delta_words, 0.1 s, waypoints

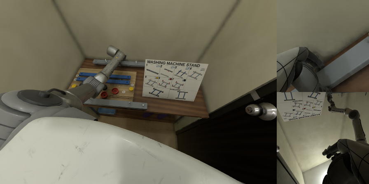R 281 526 -153, 49 -82 28, -60 -9 80, 104, tips 9 -10 133, 25 112 135, 7 113 135, -11 113 131. L -168 671 755, 0 100 1, -9 0 -100, 44, tips 14 -20 134, 25 -80 135, 7 -81 136, -11 -81 131. Base. Camera 718, 0 85 52, 100 0 0

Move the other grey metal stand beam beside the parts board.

R near 1 tipaway 0t500500500i500500500m500500500r500500500 L right 1 up 1 tipaway 0 close 15t502466490i499520495m500511497r500506499 B501500499
